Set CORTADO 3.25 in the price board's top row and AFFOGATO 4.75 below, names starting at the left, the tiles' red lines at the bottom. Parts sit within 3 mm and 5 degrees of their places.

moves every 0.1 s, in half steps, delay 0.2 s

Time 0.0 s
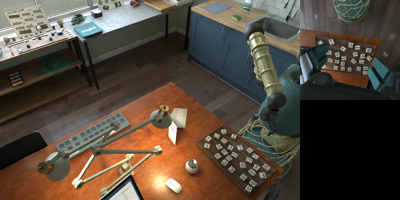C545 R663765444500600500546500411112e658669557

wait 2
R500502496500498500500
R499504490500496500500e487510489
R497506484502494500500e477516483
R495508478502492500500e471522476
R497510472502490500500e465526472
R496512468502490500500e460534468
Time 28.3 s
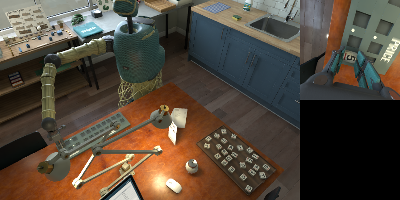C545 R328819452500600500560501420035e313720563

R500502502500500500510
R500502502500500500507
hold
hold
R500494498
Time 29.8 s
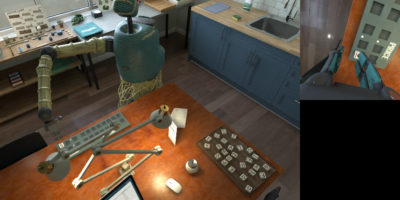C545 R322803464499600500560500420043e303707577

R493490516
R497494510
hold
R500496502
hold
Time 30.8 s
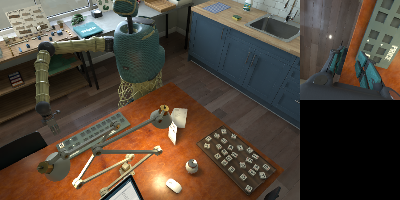C545 R320800469500600500560500420043e301704581

B477500520
R504496500500498500500 B470499526
R504498500 B463499533
B456498538
R502496502 B450498543
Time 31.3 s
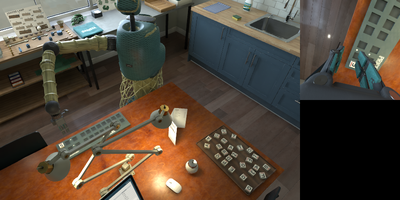C545 R342800471500600501567500426043e312705581

R504496500 B444498546
R502498500 B440497551
B436497556
B433497556
B431496558
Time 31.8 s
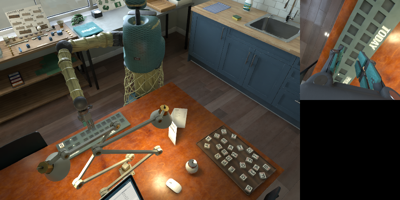C545 R388800483500600501580500440043e338705585

B430496560
B431496559
R500500500 B432496558
B433496556
B435497554
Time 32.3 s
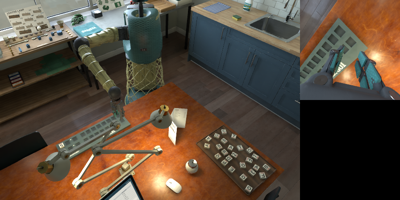C545 R440800509500600500592500460043e368705596

B439497551
R498500500 B444497548
B449497543
B455498537
R498500500 B462498531
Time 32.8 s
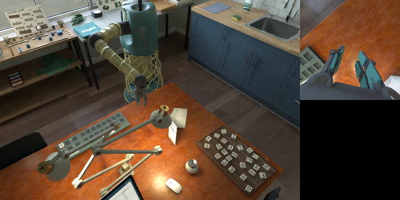C545 R478800540500600500598500479043e390704612

B469499526
R500502498 B476499519
B484499513
R496500500e492506500 B492499507
R498502498
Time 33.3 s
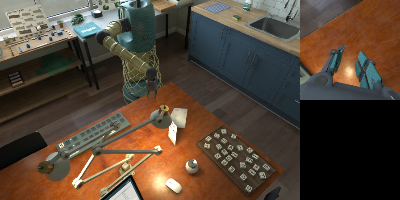C545 R492799557500600500599500488043e399704621

R500502498
hold
hold
hold
hold
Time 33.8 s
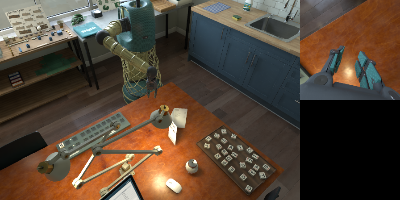C545 R492800558500600500599500488043e398705621

hold
hold
hold
B500500500
B502500502
B508500507
